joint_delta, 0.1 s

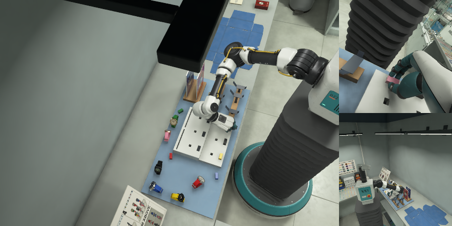R joints -16 63 107 108 -93 -91, 211 -344 61, -21 15 -97, -27 94 20, 10, tips 15 34 124, 23 58 126, 6 60 124, -10 43 56, -22 41 51. Torso joints 450. Base. Camera 870 -94 1397, -34 -36 -87, -63 77 -7

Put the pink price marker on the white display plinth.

R497496530458504547490t501511497i499493498m500496498r500499500l501499501 B500500500
